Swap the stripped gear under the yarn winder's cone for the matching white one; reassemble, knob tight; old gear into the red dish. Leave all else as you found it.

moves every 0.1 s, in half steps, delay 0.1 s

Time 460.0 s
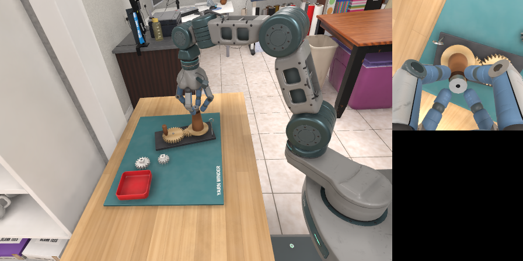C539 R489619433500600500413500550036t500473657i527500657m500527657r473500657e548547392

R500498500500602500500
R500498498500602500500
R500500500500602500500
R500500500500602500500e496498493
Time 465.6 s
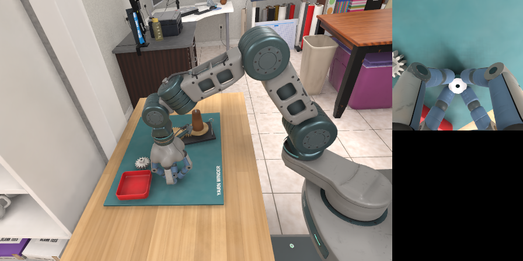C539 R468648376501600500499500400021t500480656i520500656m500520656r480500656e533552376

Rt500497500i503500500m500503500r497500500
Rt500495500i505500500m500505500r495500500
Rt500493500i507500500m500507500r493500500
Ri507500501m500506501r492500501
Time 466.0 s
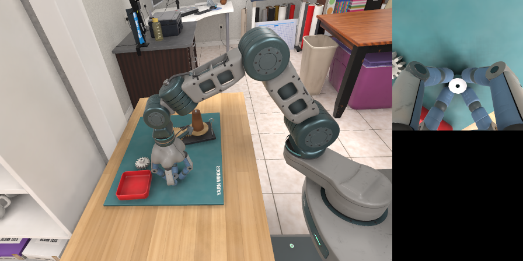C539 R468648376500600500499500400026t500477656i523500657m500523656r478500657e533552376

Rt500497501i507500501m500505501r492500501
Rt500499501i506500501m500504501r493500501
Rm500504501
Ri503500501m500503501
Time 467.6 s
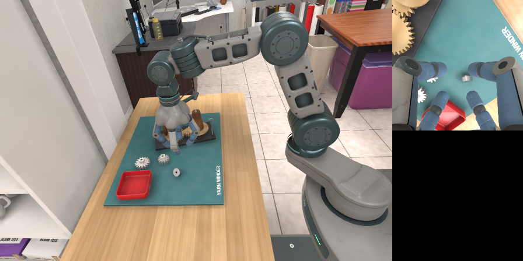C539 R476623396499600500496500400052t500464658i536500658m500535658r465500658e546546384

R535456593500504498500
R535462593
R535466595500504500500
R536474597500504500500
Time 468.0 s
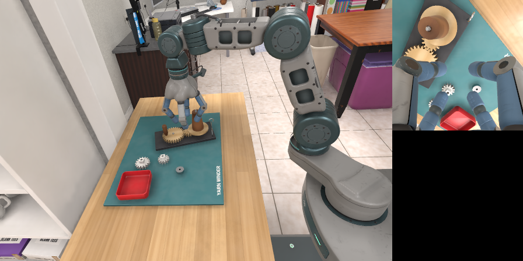C539 R483614417500600499493499400052t500464658i536500658m500535658r464500658e550546390

R536484591500504498500
R525502568502504499500
R514516543502504500500
R507514520
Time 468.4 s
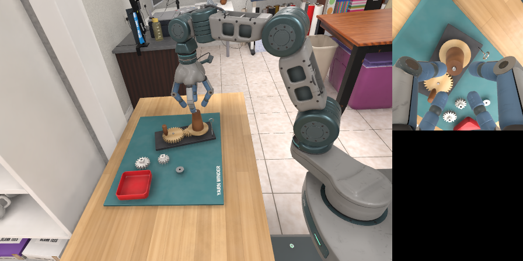C539 R489614432500600500490500400052t500464658i536500658m500535658r464500658e552548396

hold
hold
hold
R498522500
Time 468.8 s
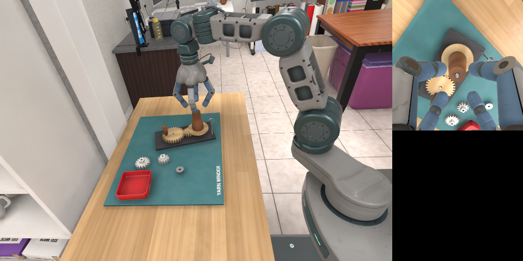C539 R489614432500600500490500401052t500464658i536500658m500535658r464500658e552548396

R498546500
R500552500
R500546500t500507500i493500500m500493500r506500500
R500536500t500513500i487500500m500487500r512500500
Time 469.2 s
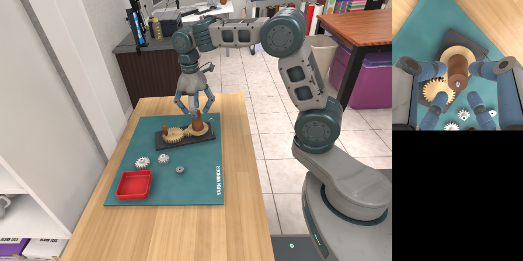C539 R489624433500600500490500401050t500466658i535500658m500534658r465500658e551549397

R500528500r512500500
Rt500505498i493500497m500492497r507500497
R500504500t500508496i487500494m500487494r513500494
Rt500513493i480500490m500479489r519500490
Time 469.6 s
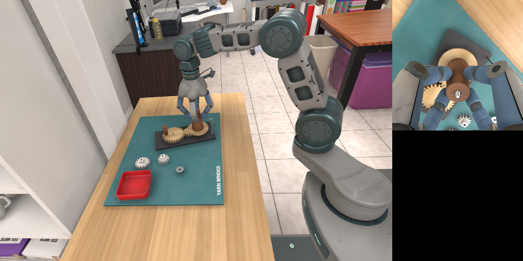C539 R489628433500600500490500401032t500475657i526500657m500525657r475500657e551549397

Rt500514494i480500491m500479490r520500491
Rt500511495i483500492m500483492r515500493
Rt500509496i486500494m500485493r513500495
R500494500
R500472500
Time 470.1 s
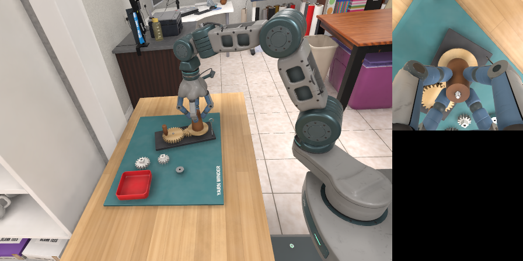C539 R489627433500600500490500401030t500476657i525500657m500525657r476500656e551549397

R500448500
R500430498e507500498
R500424498t500510496i485500493m500484492r514500493
R500422500t500511495i482500492m500481491r517500492
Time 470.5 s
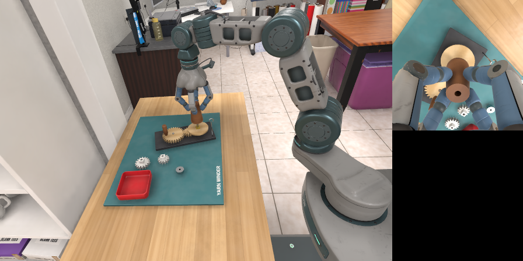C539 R489616433500600500490500401030t500476657i525500657m500525657r476500657e552548397

R499426498t500513495i480500491m500479490r519500491
R499446485t500513494i479500490m500478489e492492484
R504470468e501486471
R504500439500498500500r519500490e515480463
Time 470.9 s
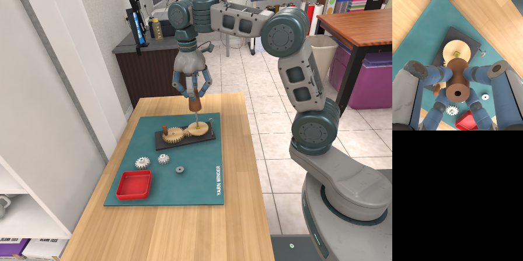C539 R489602429500600500490500401030t500476657i525500657m500525657r476500656e551547393

R507524419500496500500e528480459
R507540411
R507552413
R508562417498498500500
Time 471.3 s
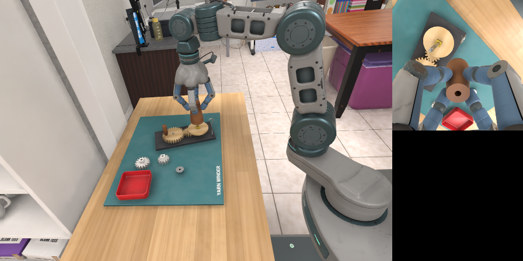C539 R490609414500600500492500400030t500476656i525500657m500525657r476500656e556544386

R507568421
R506574432500498500500
R505578446500498500500
R504570466
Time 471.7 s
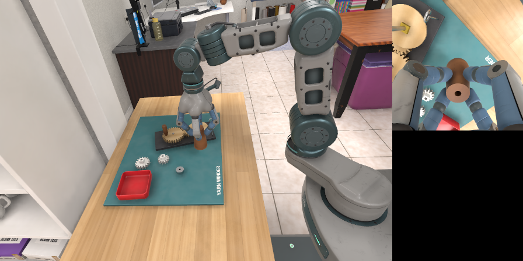C539 R492626397500600501493500400030t500476656i525500657m500525657r476500656e560542381

R502556482
R499540494
R500526498
R500514500
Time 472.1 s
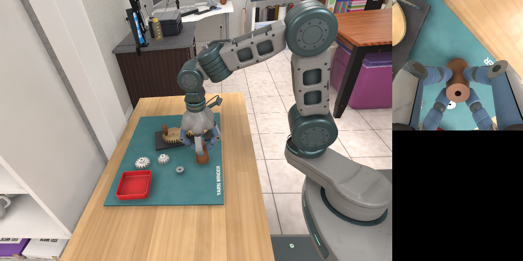C539 R492636394500600500493500400030t500476656i525500657m500525657r476500656e557543381

Rt500509497i486500494m501485493r512500495
Rm501485493
Rm501485493
Rt500508496i491500496m501485493r507500497
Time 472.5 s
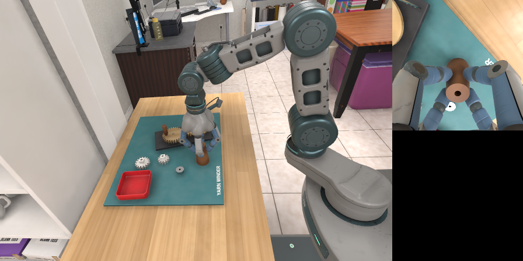C539 R492636394500600500493500400030t500476657i525500657m500525657r475500657e557543381

Rt500498501i501500501m501496499r497500502
Rt500479506i533500508m500521507r463500508
Rt500454507i577500497m500546507r420500495
Rt500444501i584500488m500556503r411500482
Rt500458497i570500476m500552495r430500474
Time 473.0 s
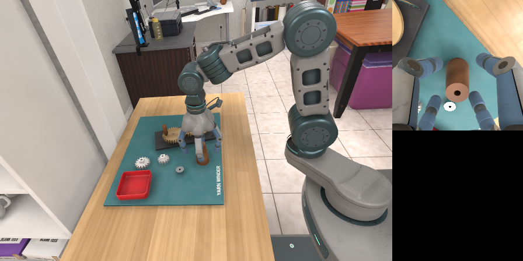C539 R492636394500600500493500400086t500445664i569500664m500550664r428500663e557543381

Rt500471493m500534493
Ri518500487
hold
R500496500t500504499i504500496m500496499
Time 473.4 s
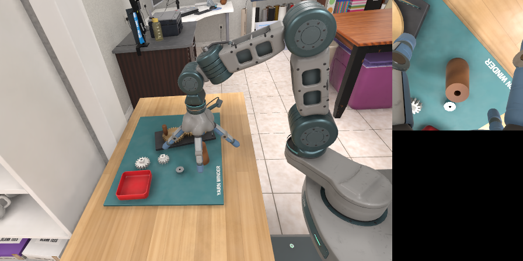C539 R492636394500600500493500400160t500407658i621500641m500593658r377500639e557543381

R499476504t500512500m500489499
R500452510t500512500i502500498
R498430524t500511500m500490499
R498420543t500511500m500489500
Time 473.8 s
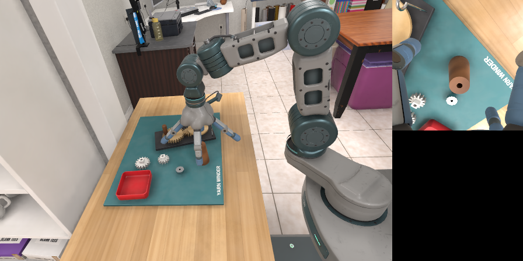C539 R492629396500600500494500400145t500419658i624500639m500583658r376500638e559542381

R495424563t500511500m500488500
R494436577t500511500m500488500
R493450589t500511500m500488500
R492464595t500511500m500488500
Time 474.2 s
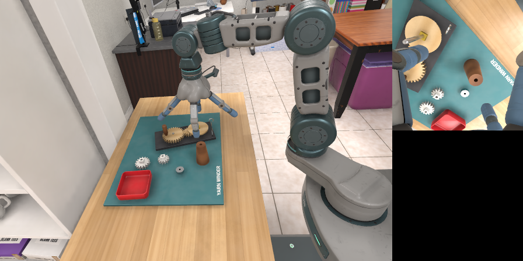C539 R491613412500600500493500400116t500434658i624500638m500568658r376500638e557543385

R493482597t500501500m500497500
R493500591t500507500i498500502m500489500r502500501
R494516567t500502500i500500499m500497500r500500499
R496526540t500509499i498500502m500488499r502500502
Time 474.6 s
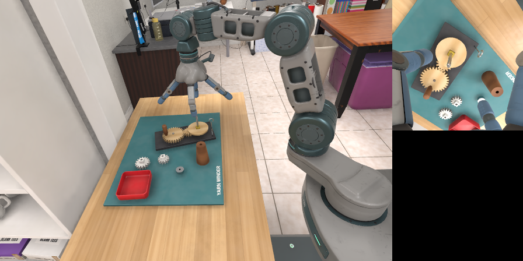C539 R489611429500600499493499400102t500440658i623500639m500560658r377500639e552546392

R498518516t500501500i501500499m500499500r498500499
R499506504m500501500
R500500500t500497500
hold
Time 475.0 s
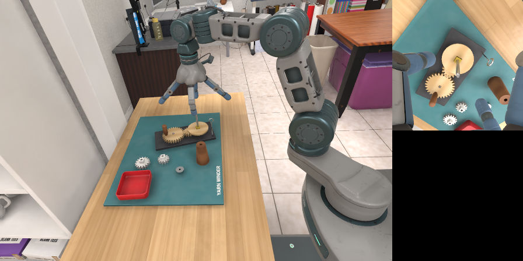C539 R489614433500600500493500400095t500443658i624500639m500557658r376500638e550547394

R500504500m500501500
R498524500
R498548500
R500562500
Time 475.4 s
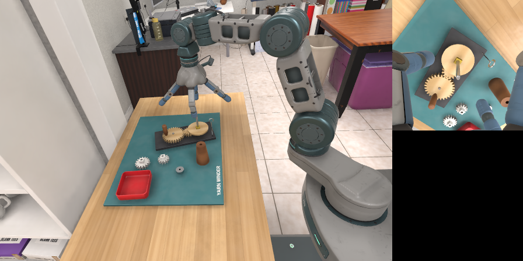C539 R489619433500600500494500400098t500441657i624500638m500558658r376500638e550548395

R500568500
R500570500
R500568500
R502558500
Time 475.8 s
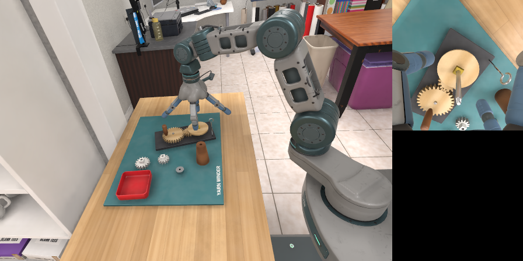C539 R489634433500600500493500400098t500441657i624500638m500558658r376500638e548549396

R502546500
R500534500
R499526498
R500514500
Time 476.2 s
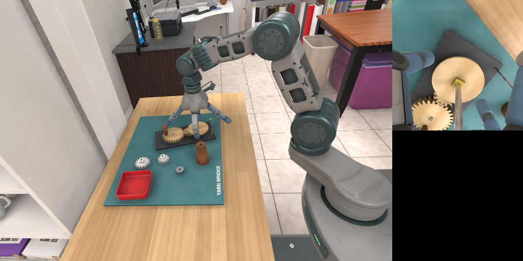C539 R489642433500600500493500400098t500441657i624500638m500558658r376500638e546550398

R500504500
hold
Rt500506500m500494500
Rt500512500m500488500
R500500500t500512500m500488500
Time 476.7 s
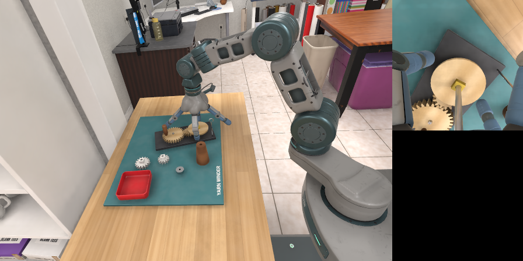C539 R489643433500600500493500400093t500444657i624500638m500556658r376500638e546550398

Rt500503500m500496500r501500501
Rt500506499i498500502m500490498r503500502
Rt500510498i494500505m500482496r506500505
Rt500513497i493500506m500480495r507500506
Rt500514497i493500506m500480495r507500505
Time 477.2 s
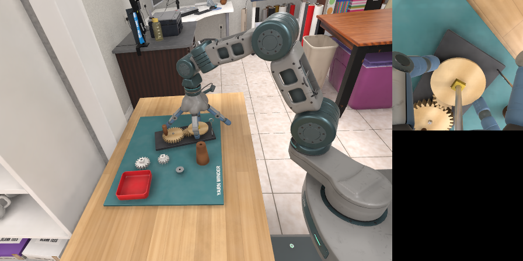C539 R489643433500600500493500400078t500451657i621500641m500549657r379500641e546550398

Ri493500505m500480495r507500505
Ri493500505r507500505
Ri493500505r507500505
R500496500i493500505r507500505
